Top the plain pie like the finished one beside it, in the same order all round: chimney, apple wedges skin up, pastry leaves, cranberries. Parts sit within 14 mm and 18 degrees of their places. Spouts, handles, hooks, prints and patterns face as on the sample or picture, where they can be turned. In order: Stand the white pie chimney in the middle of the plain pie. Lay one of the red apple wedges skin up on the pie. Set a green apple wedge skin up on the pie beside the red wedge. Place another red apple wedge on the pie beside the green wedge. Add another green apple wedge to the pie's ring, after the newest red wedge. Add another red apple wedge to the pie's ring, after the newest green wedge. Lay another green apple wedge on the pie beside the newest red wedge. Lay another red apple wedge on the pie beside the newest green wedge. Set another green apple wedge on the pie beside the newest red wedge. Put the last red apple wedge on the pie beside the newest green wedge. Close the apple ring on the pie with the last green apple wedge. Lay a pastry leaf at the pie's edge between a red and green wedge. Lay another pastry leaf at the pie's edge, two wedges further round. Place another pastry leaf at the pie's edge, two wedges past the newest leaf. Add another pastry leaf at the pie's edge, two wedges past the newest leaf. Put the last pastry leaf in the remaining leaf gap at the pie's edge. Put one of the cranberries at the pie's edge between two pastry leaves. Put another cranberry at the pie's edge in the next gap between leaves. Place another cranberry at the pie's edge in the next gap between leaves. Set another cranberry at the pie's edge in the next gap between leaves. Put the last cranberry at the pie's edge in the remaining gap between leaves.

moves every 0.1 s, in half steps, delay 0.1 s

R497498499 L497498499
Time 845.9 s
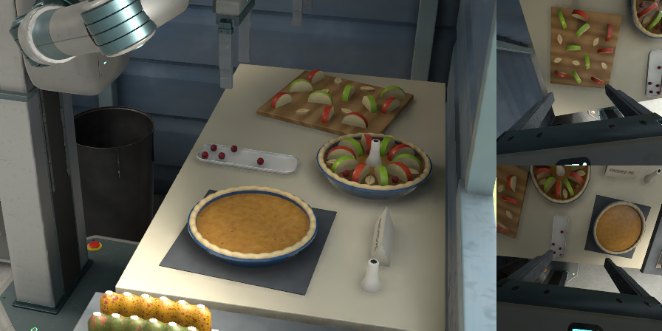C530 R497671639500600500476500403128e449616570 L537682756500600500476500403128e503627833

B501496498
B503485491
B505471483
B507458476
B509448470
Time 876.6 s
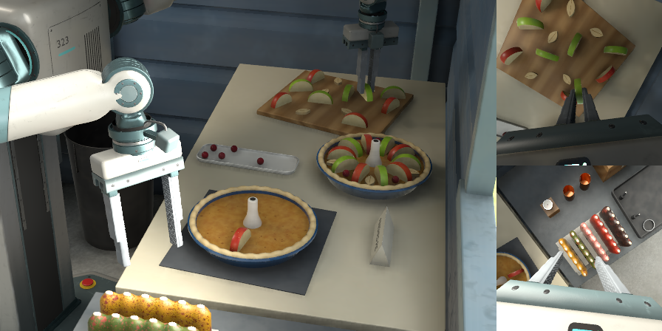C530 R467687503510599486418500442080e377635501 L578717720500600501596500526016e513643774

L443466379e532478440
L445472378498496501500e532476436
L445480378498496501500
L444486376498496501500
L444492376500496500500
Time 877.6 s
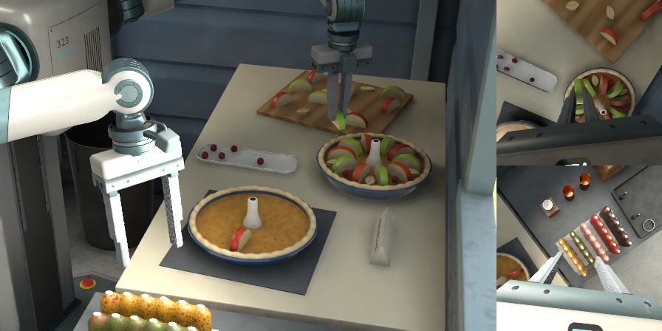C530 R467687503510599486418500442080e377635501 L553709663500600501594500533016e526634743

L442498377
L444498376498496501500
L444498376500494500500e507490380
L445498378500494500500e500490377
L445496378499494498500e494492376
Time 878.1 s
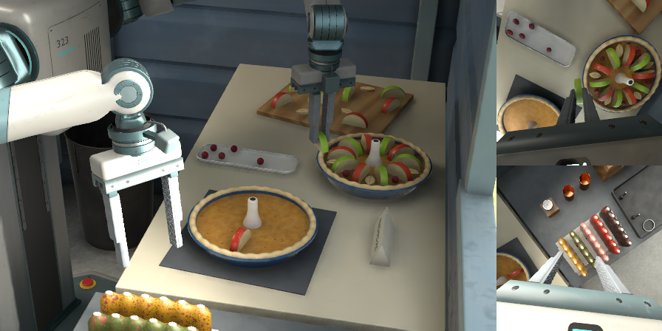C530 R467687503510599486418500442080e377635501 L541709636500600501593500537016e529632719

L445498378e489496380
L445498378497496499500
L445498378498496501500
L443498379498494501500
L442496377
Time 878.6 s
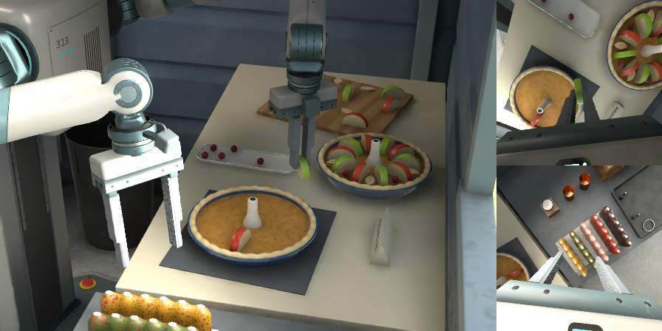C530 R467687503510599486418500442080e377635501 L529709609500600501592500540016e527630693

L445498378499496498500
L446504380
L449512387499496498500
L456526405
L464536425
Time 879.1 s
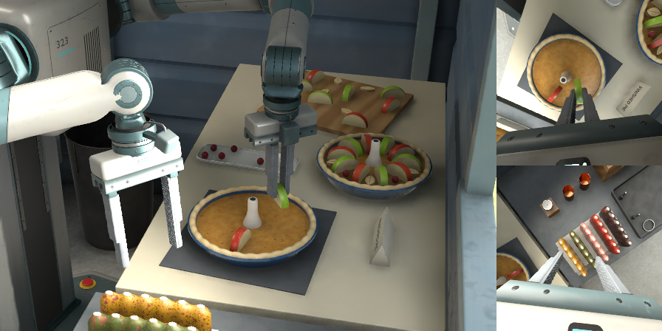C530 R467687503510599486418500442080e377635501 L518710582500600501590500543016e518633666

L476540453
L487534473
L493522490
hold
hold
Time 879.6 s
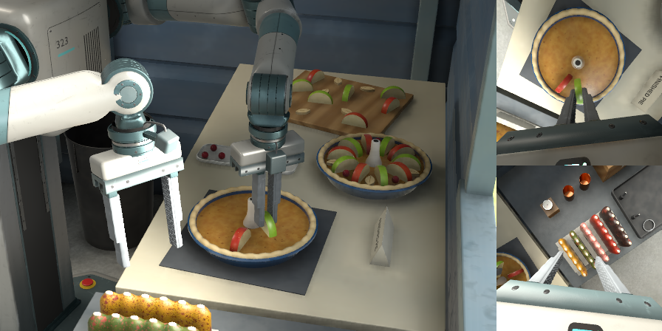C530 R467687503510599486418500442080e378635501 L513718570500600501590500544016e512639655

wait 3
L501498504
hold
L499498506
hold
hold
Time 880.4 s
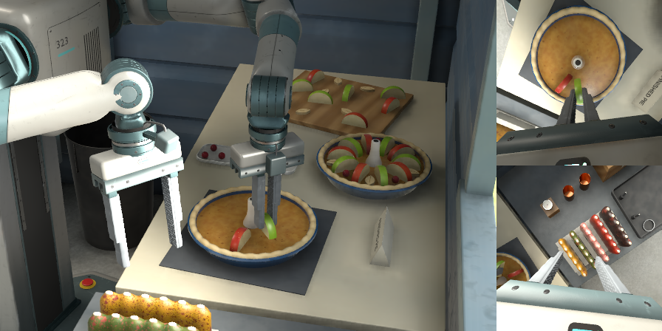C530 R467687503510599486418500442080e377635501 L513718571500600501590500544016e513639655

L499496503
hold
L501508502
L502526503500498500500
L502540503
L501540502
L499532503
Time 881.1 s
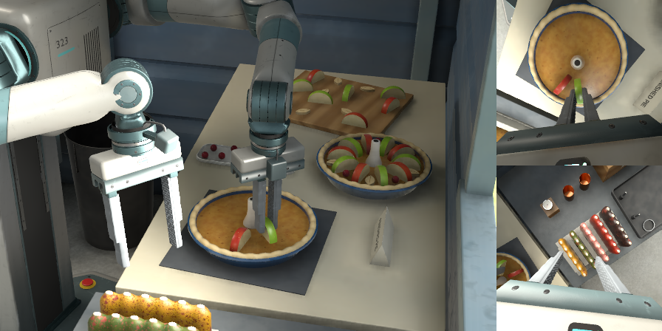C530 R467687503510599486418500442080e377635501 L513722571500600501590500544016e513641655

L499520503
hold
L499502503
L499500503498500501510
L499498503498500501507
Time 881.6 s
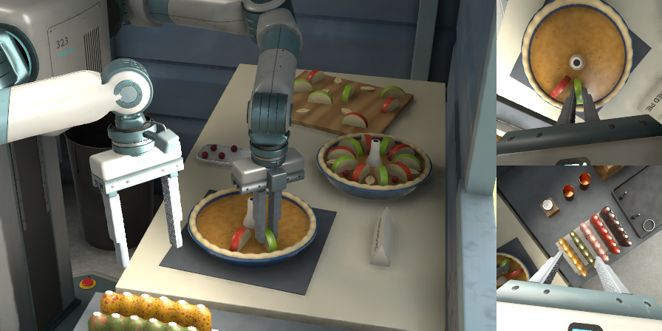C530 R467687503510599486418500442080e377635501 L513726571500600501590500544016e513644654

hold
hold
hold
hold
L498486501
L498474501
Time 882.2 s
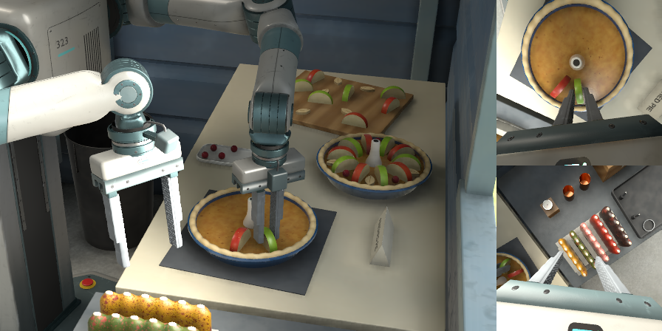C530 R467687503510599486418500442080e377635501 L513726571499600500590500544023e513644655

L497460502
L500452507
L508442526500498500500
L520438552
L533448586500494500500e536458575
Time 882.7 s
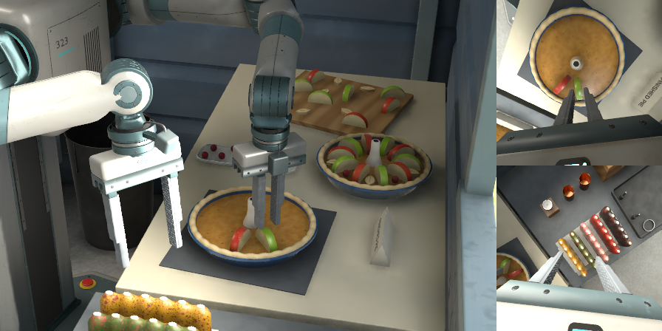C530 R467687503510599486418500442080e377635501 L514719571500600500590500545023e514640656

L544464610500492500512
L551482627500490500500
L553492633500488500500
L553496633500484500500
L552498631501482502500
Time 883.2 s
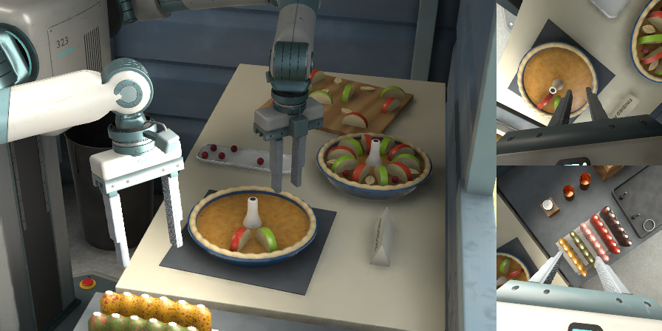C530 R467687503510599486418500442080e377635501 L524712597500600500586500551035e523632679

L550498633503480501500
L551500634503480501500e518496618
L553498633502478499500e512498619
L553498633500478500500e507500618
L552498631500478500500e501502617
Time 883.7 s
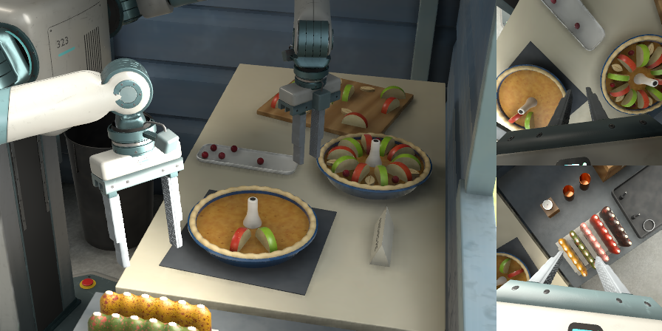C530 R467687503510599486418500442080e377635501 L536712625500600500577500563035e529631707

L553500633501476502500e496504613
L553500633501476502500
L553498633501476502500
L552498631502476499500
L552498631502476499500
